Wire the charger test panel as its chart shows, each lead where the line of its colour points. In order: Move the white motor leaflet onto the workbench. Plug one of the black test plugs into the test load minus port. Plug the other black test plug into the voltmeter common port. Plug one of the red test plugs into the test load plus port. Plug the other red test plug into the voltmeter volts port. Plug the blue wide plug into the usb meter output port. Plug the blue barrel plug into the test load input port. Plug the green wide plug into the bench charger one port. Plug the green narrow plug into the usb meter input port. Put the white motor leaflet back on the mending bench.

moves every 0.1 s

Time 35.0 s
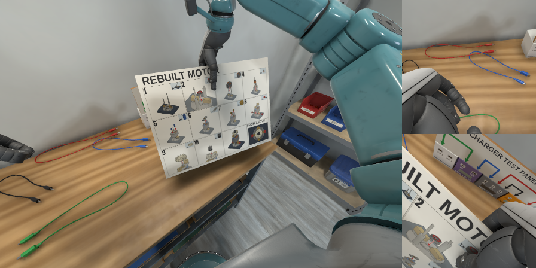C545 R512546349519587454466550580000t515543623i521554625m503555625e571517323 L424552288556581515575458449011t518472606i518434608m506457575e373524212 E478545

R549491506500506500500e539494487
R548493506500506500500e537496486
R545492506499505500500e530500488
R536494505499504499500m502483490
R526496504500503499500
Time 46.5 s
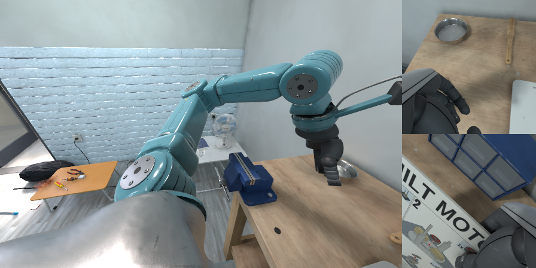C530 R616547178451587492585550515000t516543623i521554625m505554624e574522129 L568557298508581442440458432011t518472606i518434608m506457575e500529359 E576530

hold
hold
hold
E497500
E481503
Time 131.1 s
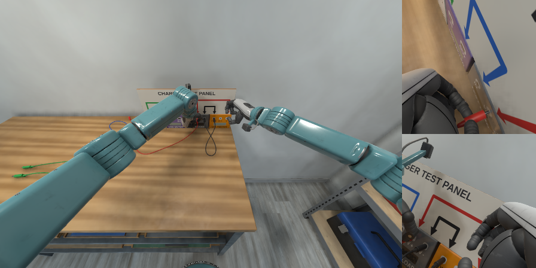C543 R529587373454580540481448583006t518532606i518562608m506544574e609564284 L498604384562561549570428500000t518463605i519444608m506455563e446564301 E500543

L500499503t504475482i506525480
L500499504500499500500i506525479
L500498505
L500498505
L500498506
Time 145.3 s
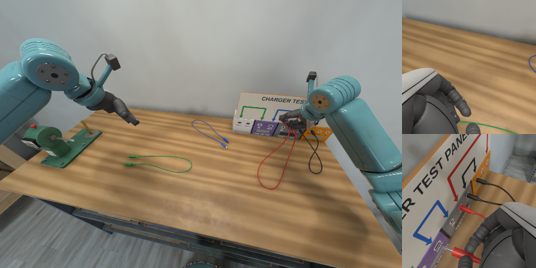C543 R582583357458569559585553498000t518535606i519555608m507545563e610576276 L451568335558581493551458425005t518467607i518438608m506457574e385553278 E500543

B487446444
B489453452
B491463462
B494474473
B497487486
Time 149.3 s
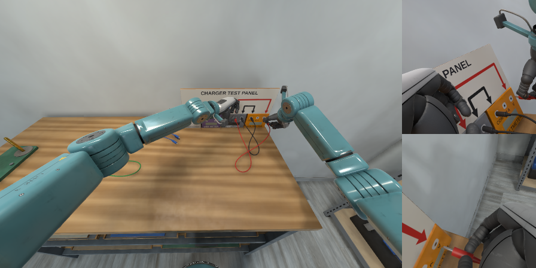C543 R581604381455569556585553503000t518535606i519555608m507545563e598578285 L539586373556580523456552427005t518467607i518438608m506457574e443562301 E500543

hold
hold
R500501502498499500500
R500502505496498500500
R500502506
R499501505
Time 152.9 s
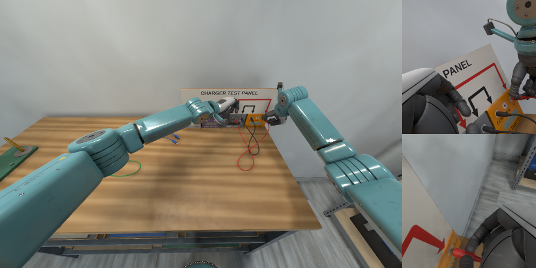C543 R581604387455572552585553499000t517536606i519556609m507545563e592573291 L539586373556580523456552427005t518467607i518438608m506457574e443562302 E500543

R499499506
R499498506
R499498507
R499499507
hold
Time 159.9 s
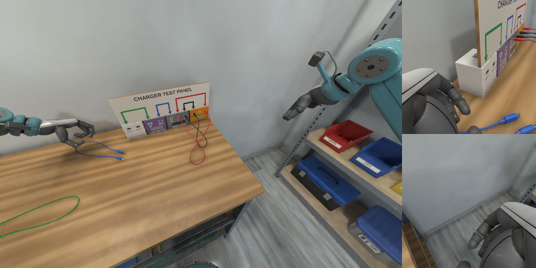C543 R570568343443582493550542576011t517528606i517565608m507543574e618559276 L388597344555582485473500404011t518471607i518435608m506456574e374553262 E500543

hold
hold
hold
R500500501
hold
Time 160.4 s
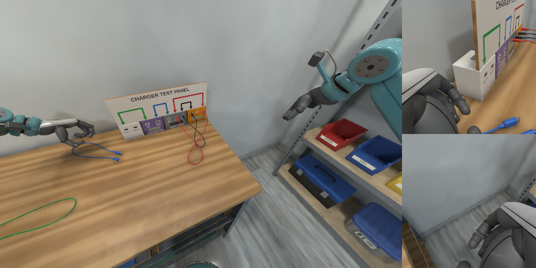C543 R570568343443582493550542576011t517528606i517565608m507543574e619559276 L388597344555582485473500404011t518471607i518435608m506456574e374553261 E500543

hold
L508507501
L518515502500501500500
L526522502
L531526503500501500500
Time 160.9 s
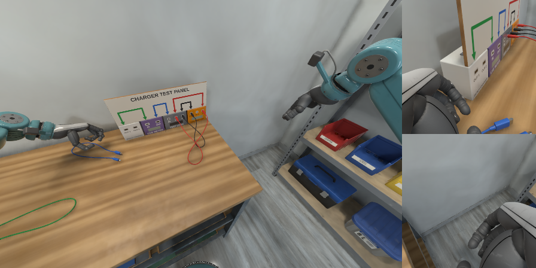C543 R570568343443582493550542576011t517528606i517565608m507543574e618559276 L397604345555582484472500404011t518471607i518435608m506456574e374555261 E500543

L532528503
L530528503500501500500
L522524501
L514520500
L507516499
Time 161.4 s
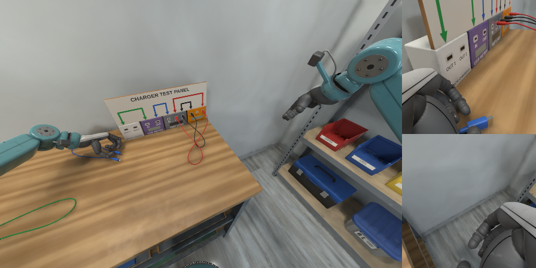C543 R570568343443582493550542576011t517528606i517565608m507543574e618559276 L409617346555582483471500404011t518471607i518435608m506456574e377561262 E500543

L504513499
hold
L500502500
Lt499501500
hold
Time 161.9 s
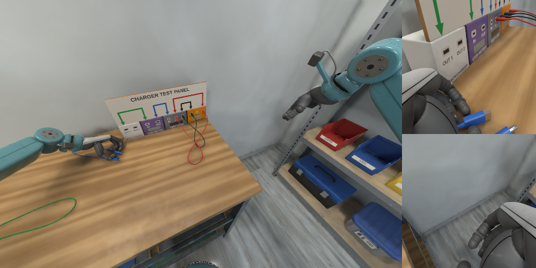C543 R570568343443582493550542576011t517528606i517565608m507543574e618559276 L409619346555582483471500404011t518471606i518435608m506456574e377563263 E500543

hold
hold
Lt500498501i500503500
Lt500496501i500505500
Lt500496500i500505499
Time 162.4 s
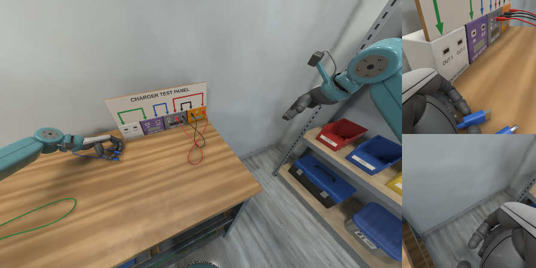C543 R570568343443582493550542576011t517528606i517565608m507543574e618559276 L409619346555582483471500404007t518469607i518438608m506456574e377563263 E500543

Lt500496500i501506500
Li501505500
Lt500497500i501505500
Lt499497500i500505500
Lt499500500i500503500
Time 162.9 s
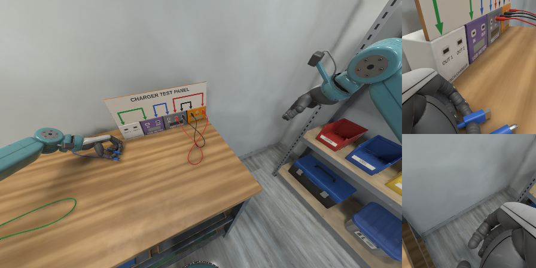C543 R570568343443582493550542576011t517528606i517565608m507543574e618559276 L409619346555582483471500404000t518466607i519445609m506456574e377563263 E500543

Lt500498498i501504498
L500501500t500493496i501507496m500500497
Lt501490495i502509494
Lm500500497
Lm500500497
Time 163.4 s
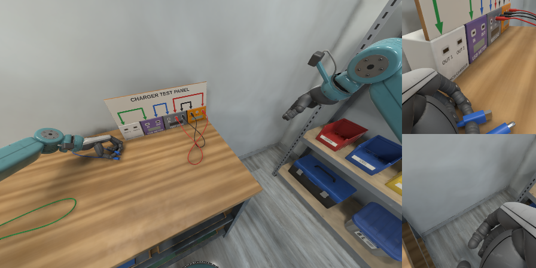C543 R570568343443582493550542576011t517528606i517565608m507543574e618559276 L409620346555582483471500404000t518465606i521446608m506456570e377563262 E500543

Li500509495m500500497
Lt500493497i499508496m500500497
Lm500500497
Lt501492496m500500497
Li502508495m500500497
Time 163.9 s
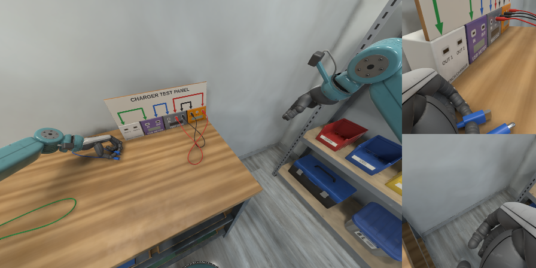C543 R570568343443582493550542576011t517528606i517565608m507543574e618559276 L409619346555582483471500404000t518465606i519446608m506456566e377563262 E500543

L501501500
Lm500499498
hold
hold
hold
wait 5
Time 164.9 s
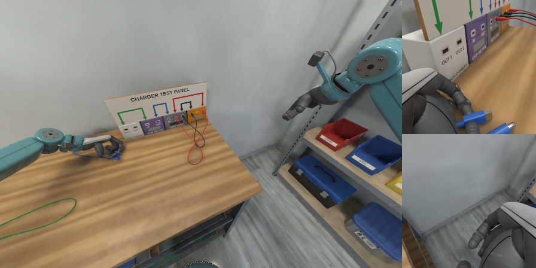C543 R570568343443582493550542576011t517528606i517565608m507543574e618559276 L409620346555582483471500404000t518465606i521446608m506455563e377563263 E500543

L500490500
L500477500
L500464500e492481495
L500457499500499500500
L498455499497495501500
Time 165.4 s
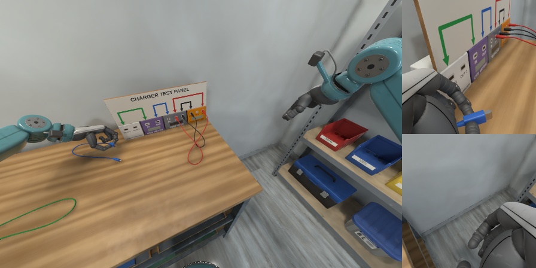C543 R570568343443582493550542576011t517528606i517565608m507543574e618559276 L409606345555582484471500404000t518465606i521446608m506455563e374556260 E500543

L496459497494491502500t500491496i500509495
L494472496491488502500
L493485496490486502500t501491496
L493492496489484502500
L493494496489484501500
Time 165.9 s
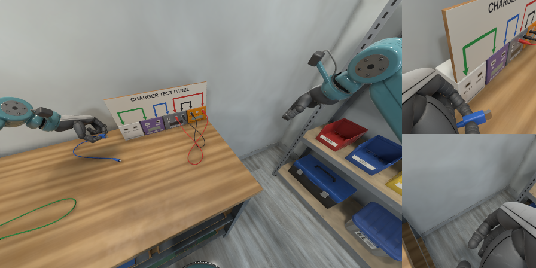C543 R570568343443582493550542576011t517528606i517565608m507543574e618559276 L406592343555582483497482402000t518465606i519446608m506455563e371549256 E500543

L493494496489484501500
L493494496489484500500
L493493495489485499500
L492494495489485499500
L493494496490484499500
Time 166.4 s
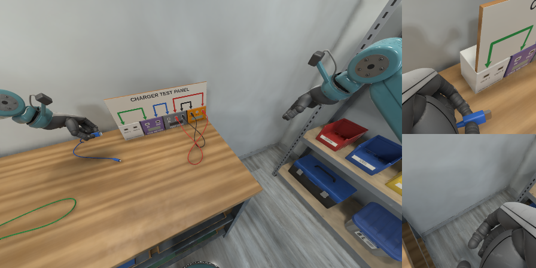C543 R570568343443582493550542576011t517528606i517565608m507543574e618559276 L402589341561578484524463410000t518465606i519446608m506455563e370546254 E500543

L493495496490484498500
L494494496490485497500
L495495497489485497500
L496496498490484496500
L497497498490484496500
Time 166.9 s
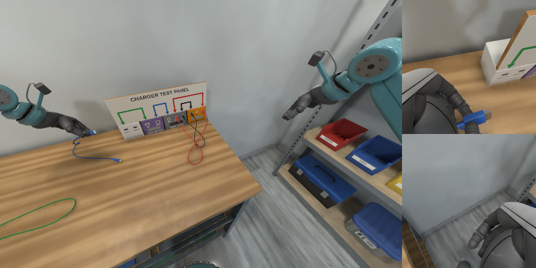C543 R570568343443582493550542576011t517528606i517565608m507543574e618559276 L400586339569571490545446429000t518465606i519446608m506455563e370545254 E500543

L498498498490484495500
L499498499491485495500
L500499500492485494500
L501499501492484494500
L502500501492484493500e500495501
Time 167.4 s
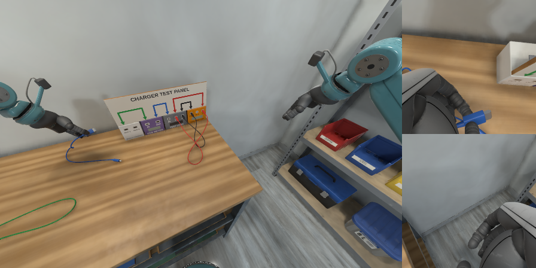C543 R570568343443582493550542576011t517528606i517565608m507543574e618559276 L400585340578562500556431454000t518465606i519446608m506455563e370544255 E500543

L503500502492484493500
L503501502493484492500
L505502502493485492500
L506502503494485491500
L507503504495484491500
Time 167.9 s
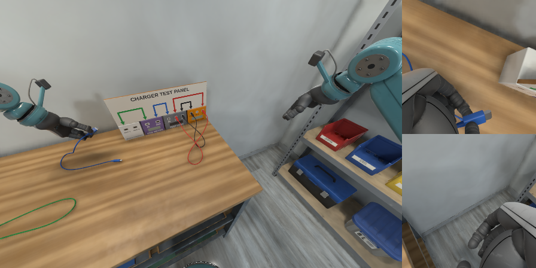C543 R570568343443582493550542576011t517528606i517565608m507543574e618559276 L403585342585551517553418480000t518465606i519446608m506455563e370544255 E500543

L508504504495484491500
L509504505495484491500
L510504506496484490500
L511505506496484490500
L512506506497484490500t500491496i502510494
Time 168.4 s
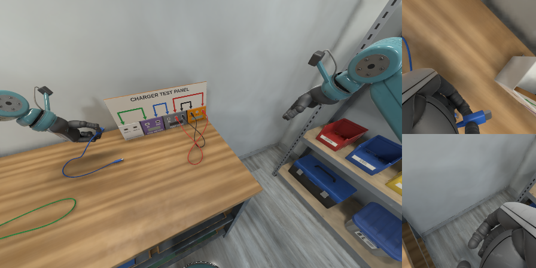C543 R570568343443582493550542576011t517528606i517565608m507543574e618559276 L408587346584538539541409501000t518465606i519446608m506455563e370545254 E500543

L513506507498484490500
L512507507498484490500
L513506507499484490500t500492496i501508495
L514506507499484490500t500495498i500506497m500500499
L514506507500484490500t500496498i500505497
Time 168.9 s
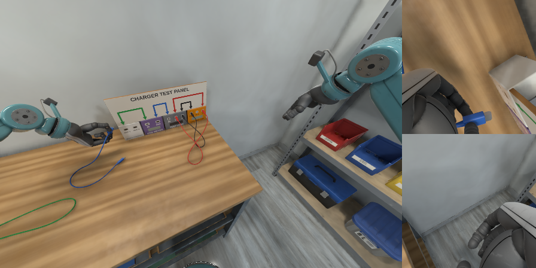C543 R570568343443582493550542576011t517528606i517565608m507543574e618559276 L415590350575524562521403513000t516465606i519446609m506455563e370547253 E500543

L514507507500484490500m500499500
L513506507501485490500m500500501
L513506507502485490500
L512505507502486491500
L510504505501489493500
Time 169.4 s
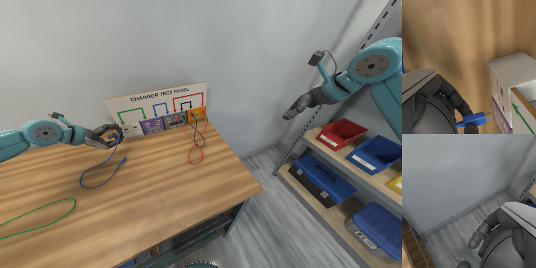C543 R570568343443582493550542576011t517528606i517565608m507543574e618559276 L421592355558510580500401513000t516465606i519446609m506455563e370549253 E500543

L507503503501492495500
L504502502
hold
hold
hold
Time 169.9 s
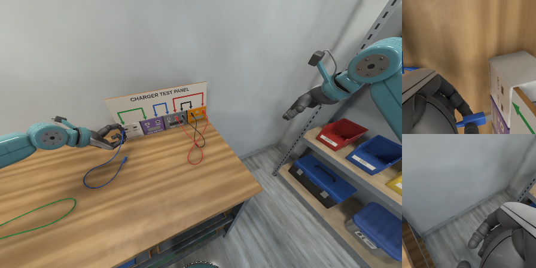C543 R570568343443582493550542576011t517528606i517565608m507543574e618559276 L422593356555508583496401512000t516465606i519446609m506455563e370549253 E500543

hold
B500496500
B500484501
B500469501
B500456501
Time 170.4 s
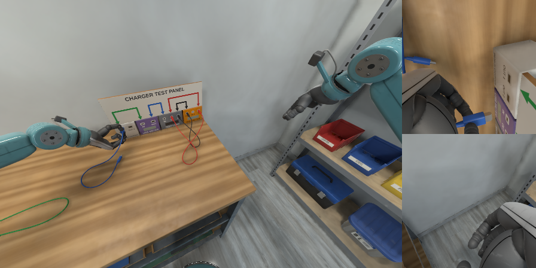C543 R570568343443582493550541576011t517528606i517565608m507543574e616559276 L422593356555508583496401512000t516465606i519446609m506455563e368549253 E500543

B500447501
B499443501
B499445501
B500451501
B500462501
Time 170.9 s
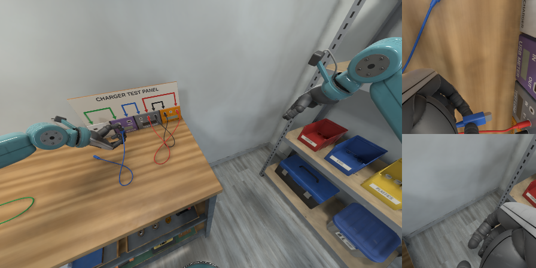C543 R569568343443582493550542576011t517528606i517565608m507543574e618559276 L422593356555508583496401512000t516465606i519446609m506455563e370549254 E500543

B500476501
B500490500
hold
hold
hold
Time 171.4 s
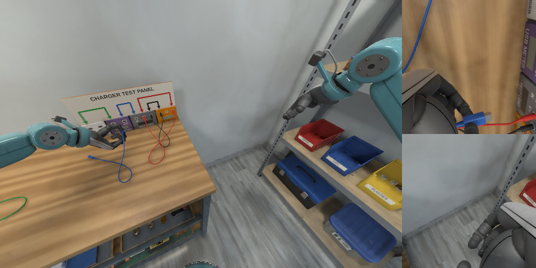C543 R570568343443582493550542576011t517528606i517565608m507543574e619559276 L422593356555508583496401512000t516465606i519446609m506455563e371549253 E500543

hold
hold
hold
R487502504503497498500 L496504507
R474504507505495497500 L492508515500499499500
R466505509507493496500 L488513523499499498500
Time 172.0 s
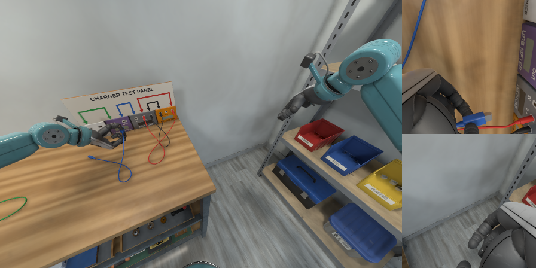C543 R566569344444583494549539578011t517528606i517565608m507543574e616560279 L421594358554508583496401512000t516465606i519446609m506455563e371551256 E500543

R463505510508493495500 L486514526
R457506512509491495500 L488512525500499499500i501506497
R452507514510490495500 L490510521t501494497i502507496
R449508514511490495500 L491508518t501493497
R449508514512490495500 L492506517
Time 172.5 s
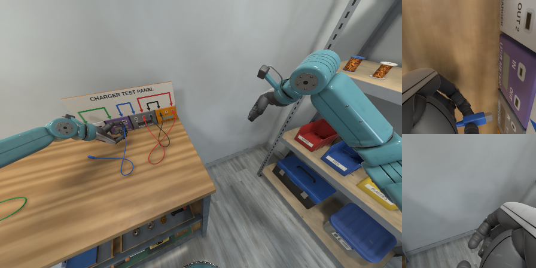C543 R541572351454589500537519591011t517528606i517565608m507543574e604563288 L414600371554507584494401513000t517465606i520446609m506455563e376556264 E500543

R449508514512489495500 L494506515i500507496m500500499
R449508514512489496500 L495505512
R449508513513489497500e473504512 L496503507
R450508513513489497500
R450508513513489497500
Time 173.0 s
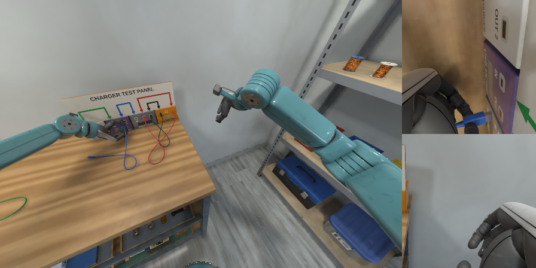C543 R514577358460591512518495598011t517528606i517565608m507543574e588566296 L412603376554507584494401513000t516465606i519446609m507455562e379558268 E500543

R450509514512490498500
R450509514512490498500
R450509514513489498500e469503506
R450509514513489499500e470502505
R450508514513489500500e468502503
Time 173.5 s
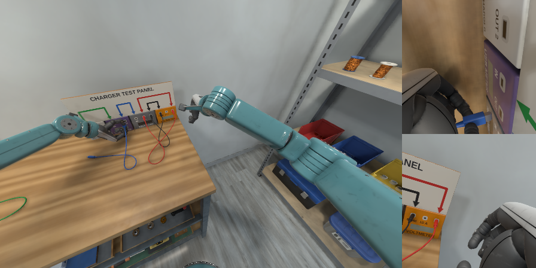C543 R487581366460588524497473596011t517528606i517565608m507543574e570568300 L412602376553507584494401513000t516465606i519446609m507455562e379558268 E500543

R450508514513489500500
R452509513512489500500
R459509512511491500500
R467507510509493501500
R471506509508493501500e479492501
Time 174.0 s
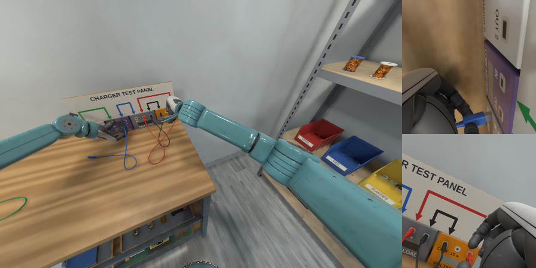C543 R463585373455583534480454586011t517528606i517565608m507543574e553568299 L412603376553507584494401513000t516465606i519446609m507455562e379558268 E500543

R475505508507494501500e482485503
R485502506e489489502
R495501502501499501500
hold
hold
